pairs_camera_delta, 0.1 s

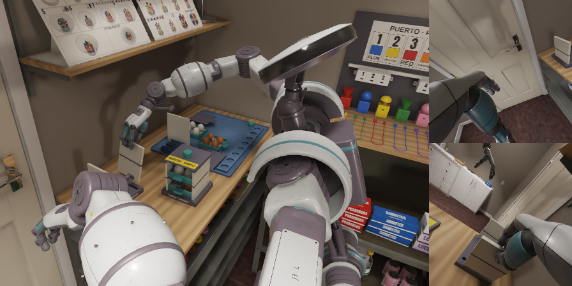R -355 7 1375, -27 91 33, -48 17 -86, 5, tips 21 45 153, 30 69 154, 6 70 154. L -338 254 769, -6 86 51, 96 20 -22, 119, tips 22 14 152, 30 -130 154, 6 -130 154. Base. Camera 931, 5 -86 -51

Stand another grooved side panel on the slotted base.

R: position x=-9 y=+14 z=-12 rotation rx=-1.4 ry=-0.9 rz=+1.4 grip=-5 thumb thumb_x=+2 thumb_y=+21 thumb_z=-8 index index_x=-1 index_y=-13 index_z=-6 middle middle_x=+0 middle_y=-7 middle_z=-3 | L: position x=+0 y=+0 z=+0 rotation rx=+0.1 ry=+0.0 rz=+0.0 | base forward=+0 left=+0 turn_left=+0.0
